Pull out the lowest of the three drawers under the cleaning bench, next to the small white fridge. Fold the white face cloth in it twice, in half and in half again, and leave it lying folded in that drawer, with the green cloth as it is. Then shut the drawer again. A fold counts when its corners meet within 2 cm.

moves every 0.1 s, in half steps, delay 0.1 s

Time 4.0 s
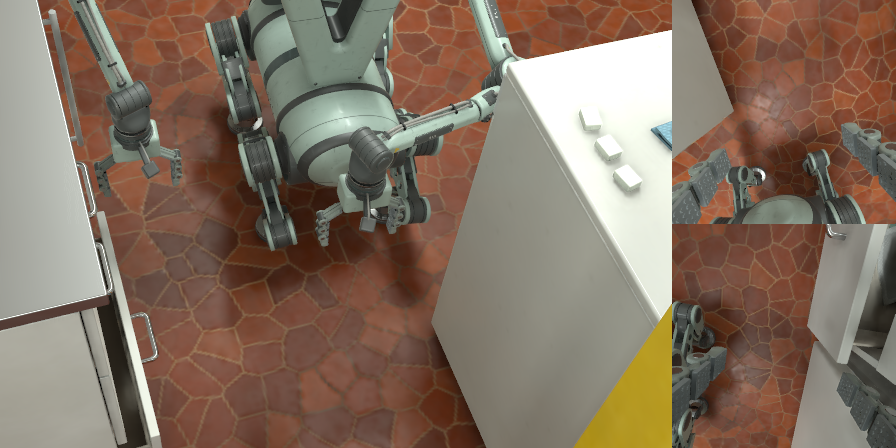C554 R437878535500600500404500472116e404754583 L540868507500600500404500472116e605820560

hold
E503490
E509467
E516441
E519428
E517438
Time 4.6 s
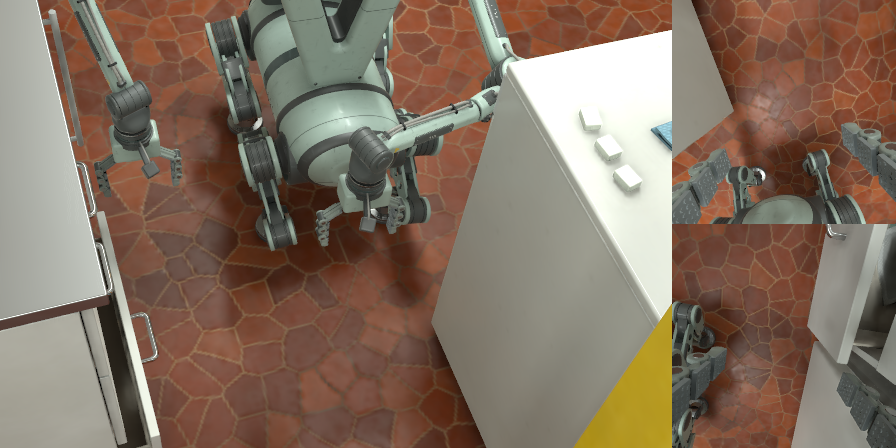C554 R437878535500600500404500472116e404754583 L540868507500600500404500472116e605820560

hold
hold
hold
hold
hold
hold
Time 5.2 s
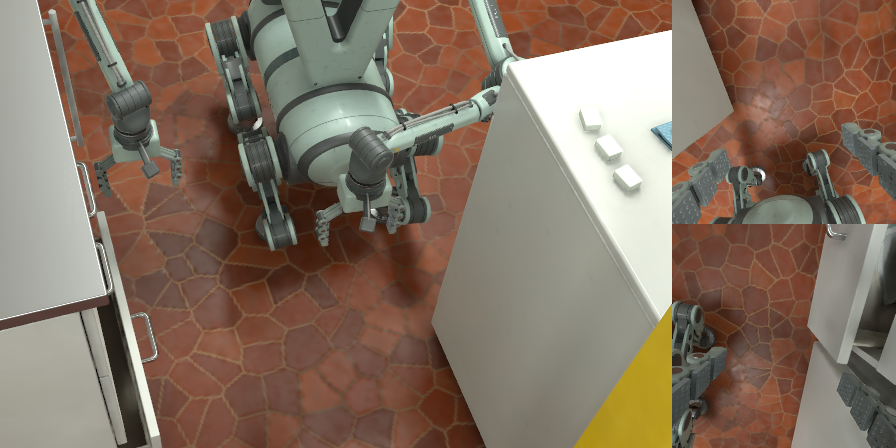C554 R437878535500600500404500472116e404754583 L540868507500600500404500472116e605820560

hold
R500498500 L500498500
R500492500e500492500 L500492500e500492500
R500484500e500484500 L500484500e500482500
R500474500e499474498 L500474500e500474500
R500468500e499466498 L500468500e500468500
R500460500e500460500 L500458500e500460500
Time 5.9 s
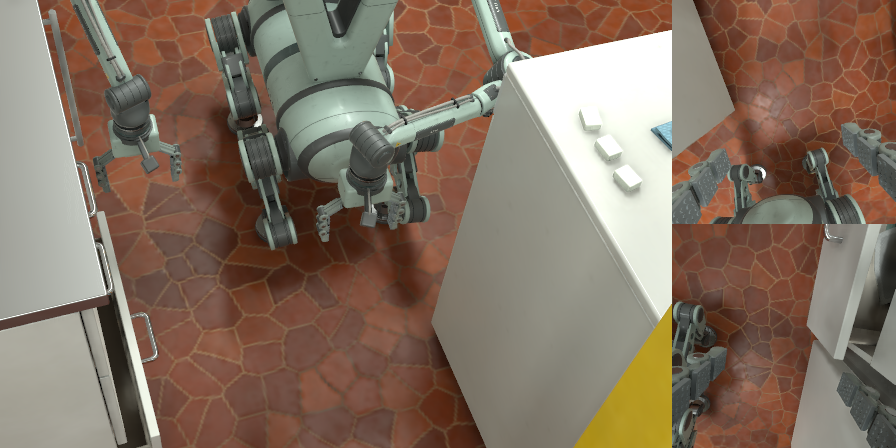C554 R437873535500600500404500472116e404751583 L540863507500600500404500472116e605816560

R500452500e501454504 L500452500e500456500
R500446500e502450506 L500448500e499454498
R500450500e501454504 L500452500e500454500
R500460500e500460500 L500458500e500458500
R500462500e500462500 L500460500e500460500
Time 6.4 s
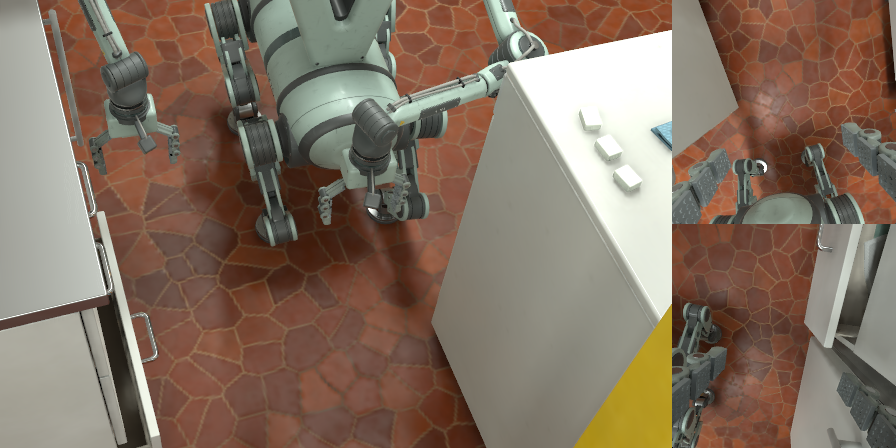C554 R437860535500600500404500472116e404738584 L540850507500600500404500472116e605804560

R500462500e500462500 L500462500e500462500
R500460500e500460500 L500462500e500460500
R500462500e500462497 L500462500e500460500
R500460500e500460500 L500460500e500460500
R500462500e500462500 L500462500e500462500
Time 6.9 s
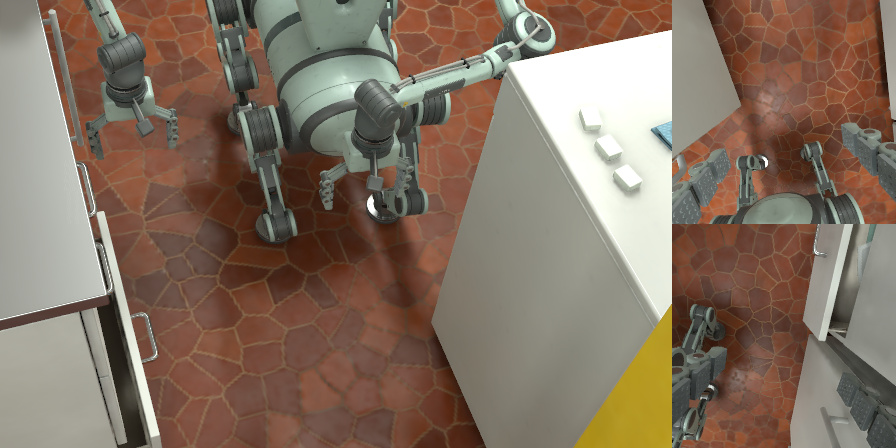C554 R437849535500600500404500472116e404727584 L540839507500600500404500472116e605793560

R500462500e499462498 L500462500e500462500
R500462500e499460498 L500460500e500460500
R500458500e500458500 L500458500e500458500
R500456500e501458502 L500458500e500458500
R500460500e500460500 L500460500e500460500
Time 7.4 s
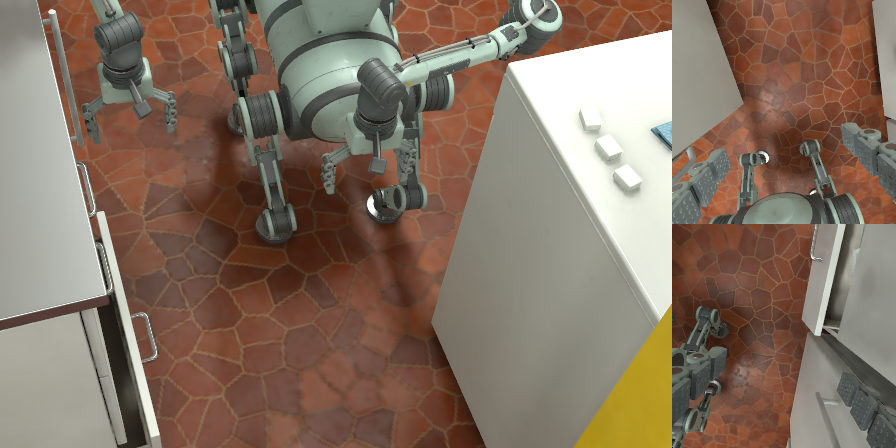C554 R437837535500600500404500472116e404716584 L540828507500600500404500472116e605782560

R500462500e499462498 L500462500e500460500
R500460500e500458500 L500458500e500458500
R500460500e500458500 L500460500e500460500
R501460502e500460500 L500460500e500460500
R500460500e500460500 L500462500e500460500
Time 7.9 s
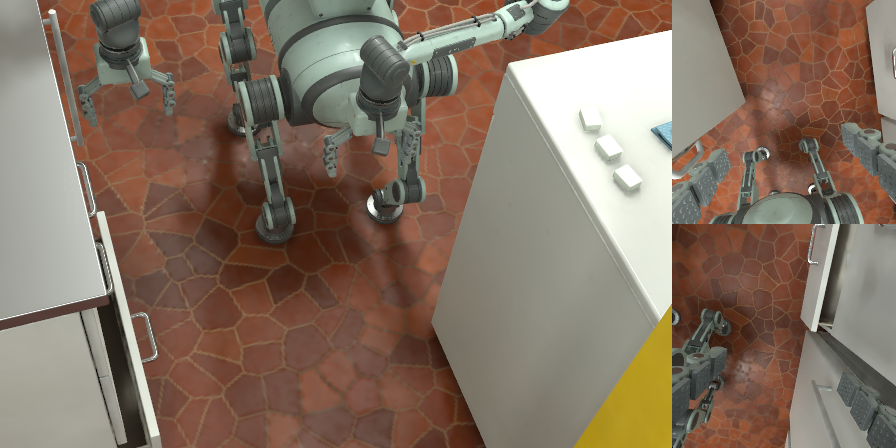C554 R437826535500600500404500472116e404705584 L540816507500600500404500472116e605770560

R500460500e500460500 L500460500e500460500
R500462500e500462500 L500460500e500460500
R500464500e499462498 L500462500e500462500
R500468500e499464496 L500468500e500464500
R500476500e498472494 L500476500e500468503
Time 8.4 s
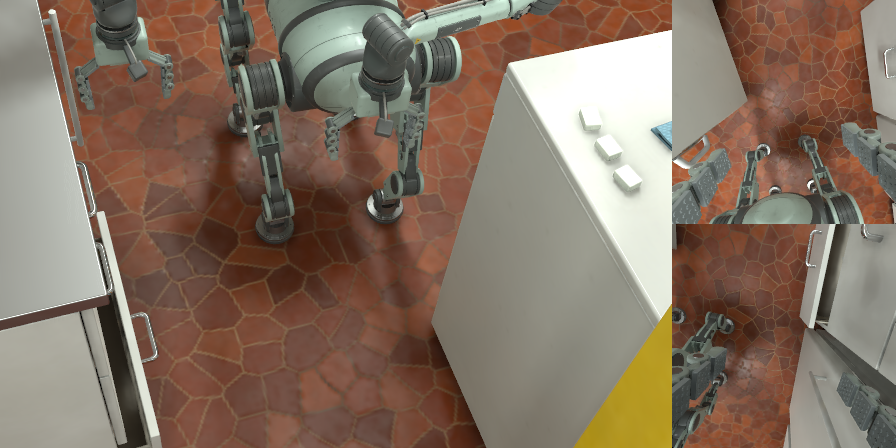C554 R437815535500600500404500472116e404694584 L540806507500600500404500472116e605759560

R500486500e499484496 L500486500e501482504
hold
R500498500
hold
hold
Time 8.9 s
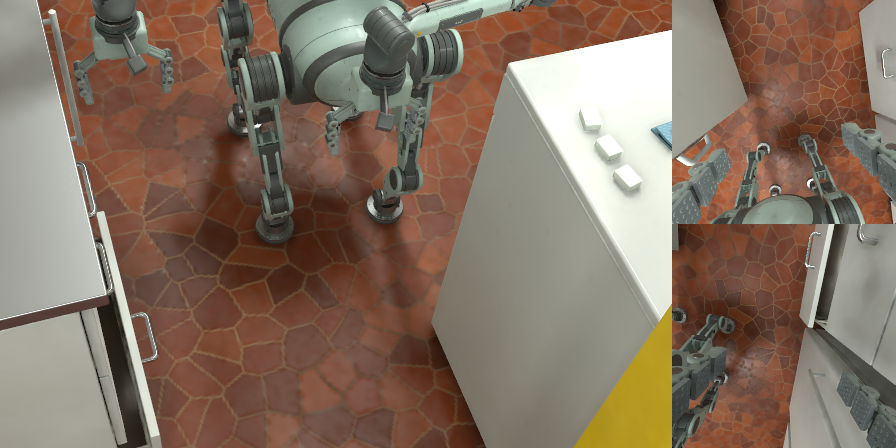C554 R437813535500600500404500472116e404690583 L540803507500600500404500472116e605755560

R500498500
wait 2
R500502503500502500500
R498506507502504499500e489512509
R496510511502506496500e482520515
R499514514502510496500e480524517
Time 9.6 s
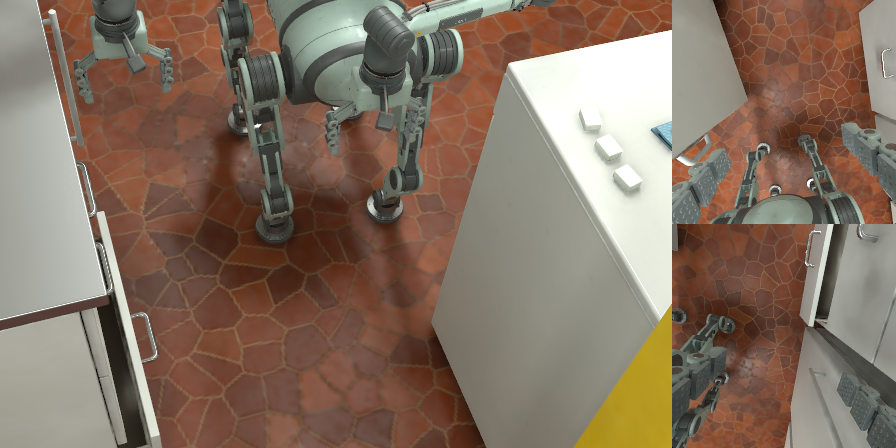C554 R437813536500600501403500474116e403691583 L540803507500600500404500472116e605755560

R503518516502510496500e480532514
R505524519503510495500e476538518
R509528524505512493500e474546519
R518532524506512492500e474554516
R526536525508510491500e475560513
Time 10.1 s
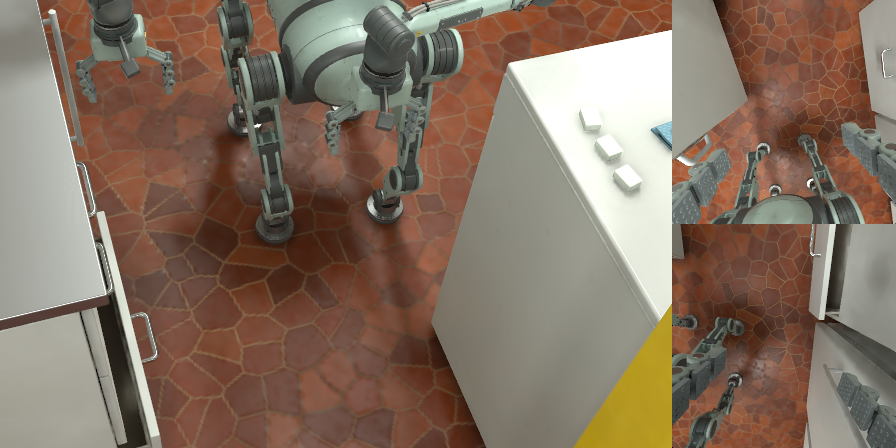C554 R438819541506600503402506484116e397700588 L540803507500600500404500472116e605755560

R533540524508510491500e476566509
R543542527508508491500e481570502
R553540526508504491500e488572495
R562540524509502492500e490580490
R569538521509500492500e496580480
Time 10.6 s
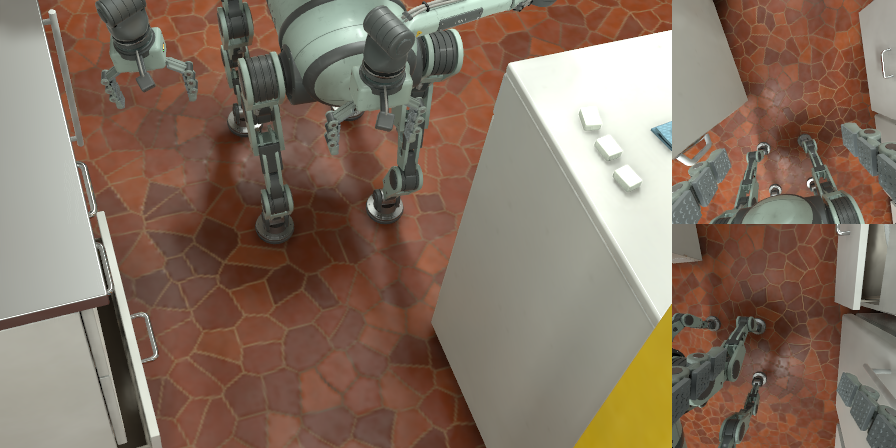C554 R449830548515598510402516493116e391719590 L540803507500600500404500472116e605755560

R575534516508496494500
R578530516507492496500
R577526514506488498500e519564448
R574522511503486500500e527554444
R576518504501482504500e537548428
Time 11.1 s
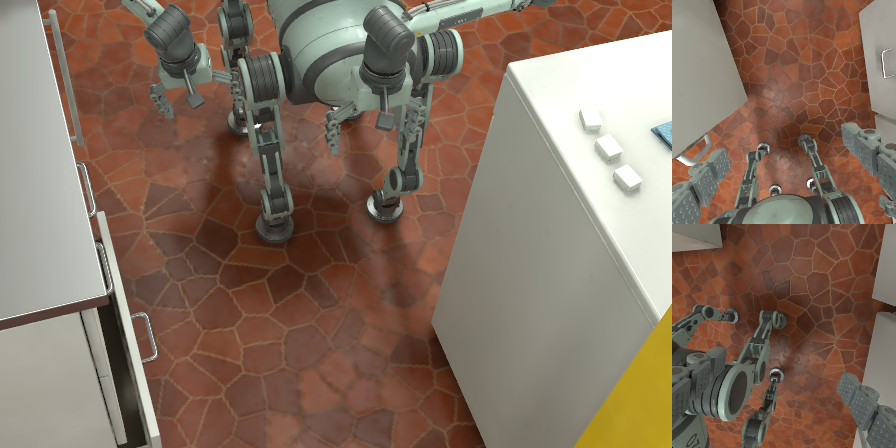C554 R468840553519596518403521489116e393739581 L540803507500600500404500472116e605755560

R567512502499480506500e542538429
R553506495495480509500e544522430
R543504493493480514500e551512427
R534500485491480515500e552498428
R525498480487482516500e552488434
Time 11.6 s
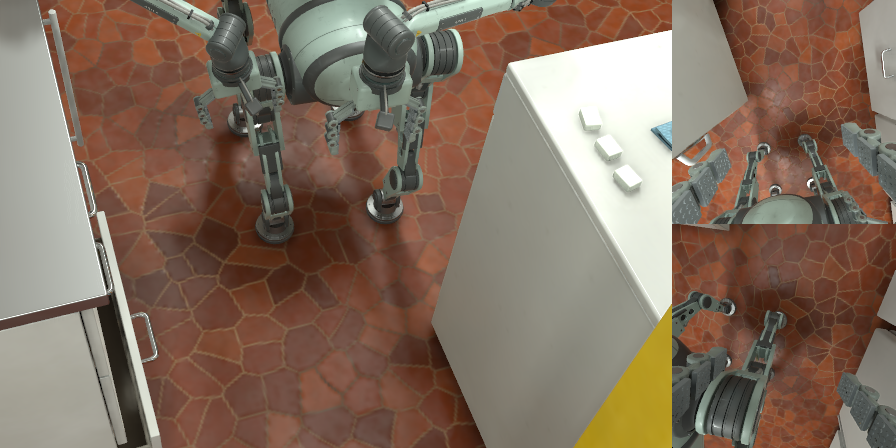C554 R485843552507598518405513471116e405748560 L540803507500600500404500472116e605755560

R515494474484482516500e552482441
R507490471484482518500e552474444
R502488465483484520500e550468448
R498486463481486518500e547466456
R492484462483488517500e545462463
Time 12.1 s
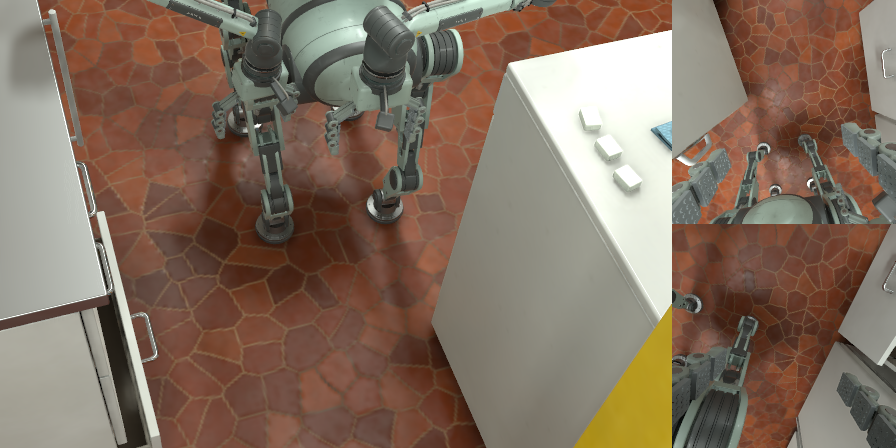C554 R489841545489599504411491455116e420742544 L540803507500600500404500472116e605755560

R491484464483490517500e539462468
R491484464483492514500e534466475
R492484468486494511500e530472480
R491484474488494510500e523476487
R491486479489496509500e520478489
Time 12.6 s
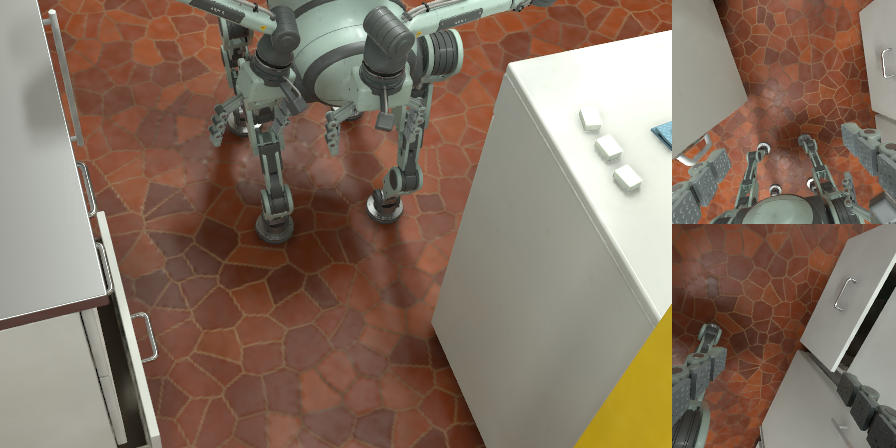C554 R487837535475596486418472450116e430733536 L540803507500600500404500472116e605755560

R494492487494498505500
R498496491497498503500
hold
hold
hold
